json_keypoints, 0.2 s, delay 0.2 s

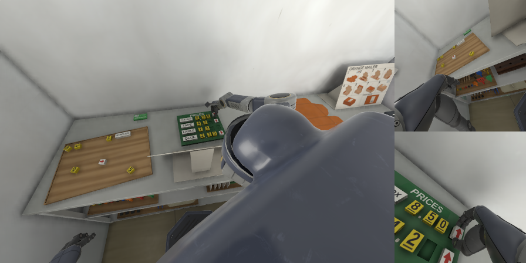R 461 -637 41, 0 0 -100, 82 -57 0, 25, tips 16 27 124, 23 67 125, 6 67 125, -10 43 56, -22 42 51. L 280 210 153, 0 0 -100, -94 33 0, 96, tips 15 12 123, 21 -106 124, 4 -106 125, -13 -107 122, -28 -104 102. Base. Head -47 52. Camera 83 -57 708, 42 -45 -79, -73 -69 0
{"right": {"points": [461.0, -637.6, 161.4, 442.8, -624.3, 41.5, 479.5, -649.8, 41.4], "thumb": [15.7, 27.3, 124.1], "index": [23.3, 67.1, 124.9], "middle": [5.9, 66.8, 125.0], "ring": [-10.0, 43.0, 55.9], "little": [-21.9, 42.1, 51.0]}, "left": {"points": [279.8, 210.0, 273.4, 224.9, 229.2, 153.4, 334.5, 191.1, 153.3], "thumb": [15.0, 12.0, 123.1], "index": [21.1, -105.7, 124.2], "middle": [4.0, -106.2, 125.3], "ring": [-12.6, -106.9, 121.5], "little": [-28.2, -104.4, 102.2]}, "base": [0.0, 0.0, 0.000], "head": [-0.815, 0.908]}

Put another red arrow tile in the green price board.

{"right": {"points": [461.3, -637.9, 158.2, 448.9, -629.1, 38.3, 473.7, -645.3, 38.2], "thumb": [16.7, 46.3, 118.1], "index": [22.2, 56.9, 122.0], "middle": [5.6, 57.9, 122.0], "ring": [-10.1, 43.2, 55.7], "little": [-21.2, 41.4, 50.8]}, "left": {"points": [279.8, 210.2, 273.4, 225.0, 229.2, 153.3, 334.6, 191.1, 153.4]}, "base": [0.0, -0.1, 0.000], "head": [-0.814, 0.907]}
